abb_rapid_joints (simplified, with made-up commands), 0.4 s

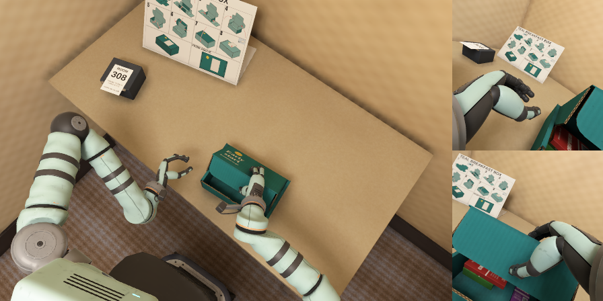R joints 61 45 -60 120 42 -79 116, 507 -19 169, 22 43 -88, 97 2 26, 52, tips 14 7 105, 18 71 106, 4 73 105. L joints 79 55 -117 133 119 126 -19, 456 169 131, 78 -52 -34, -55 -83 0, 20, tips 12 -23 105, 18 -55 106, 3 -55 105. Torso joints 242. Base. Camera 235 -139 1144, 30 21 -93, 56 -83 -1
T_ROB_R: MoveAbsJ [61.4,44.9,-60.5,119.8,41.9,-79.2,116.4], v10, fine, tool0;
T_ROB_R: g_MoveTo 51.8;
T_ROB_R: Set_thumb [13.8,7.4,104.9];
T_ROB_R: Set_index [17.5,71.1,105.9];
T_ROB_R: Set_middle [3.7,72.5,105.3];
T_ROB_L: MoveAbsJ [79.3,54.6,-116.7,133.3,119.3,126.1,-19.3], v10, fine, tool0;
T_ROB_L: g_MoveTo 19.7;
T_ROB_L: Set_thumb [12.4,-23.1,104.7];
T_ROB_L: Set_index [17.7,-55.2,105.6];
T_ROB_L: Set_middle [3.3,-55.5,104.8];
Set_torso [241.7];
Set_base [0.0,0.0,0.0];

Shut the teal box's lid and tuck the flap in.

T_ROB_R: MoveAbsJ [51.9,43.0,-65.8,122.4,12.5,-76.7,120.7], v100, fine, tool0;
T_ROB_R: g_MoveTo 54.0;
T_ROB_R: Set_thumb [12.7,6.2,104.6];
T_ROB_R: Set_index [17.9,74.7,105.9];
T_ROB_R: Set_middle [2.7,72.7,105.2];
T_ROB_L: MoveAbsJ [79.3,54.6,-116.6,133.1,119.5,125.9,-19.1], v10, fine, tool0;
T_ROB_L: Set_thumb [12.4,-23.0,104.7];
T_ROB_L: Set_middle [3.3,-55.5,104.9];
Set_base [-0.1,0.0,0.0];
